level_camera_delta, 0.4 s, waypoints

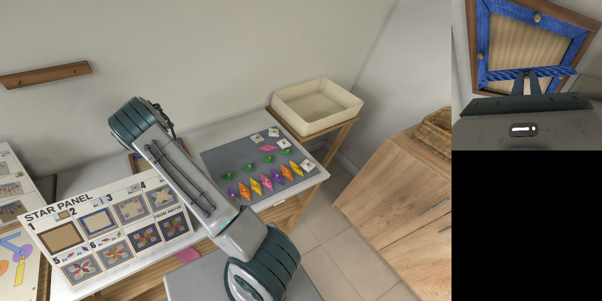R -297 724 597, 0 100 0, 74 0 -67, 11. Base. Camera 798, 0 75 66, 100 0 0

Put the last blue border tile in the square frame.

R428503470500533500489 B500500500
